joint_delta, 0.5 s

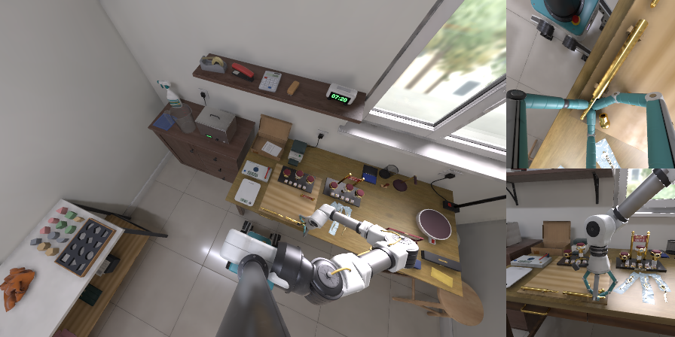R joints 67 55 -121 104 -123 48 -114, 302 -263 -13, -1 0 -100, 100 0 -1, 5, tips 0 -11 167, 7 5 167, -6 5 167. Torso joints 506. Base. Camera 31 14 1260, 39 17 -90, 38 -92 -1

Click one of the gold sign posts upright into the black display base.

R528522506547508534503495t500503498i500497499m500497499
